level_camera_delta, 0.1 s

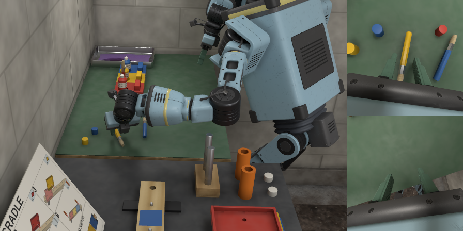R 142 757 1780, -26 97 4, 15 0 99, 54. L -168 863 1359, -19 83 53, 94 0 34, 36. Base. Camera 898, 2 50 86, 100 -3 0

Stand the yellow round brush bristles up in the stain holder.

L500505500500500500500 B500500500
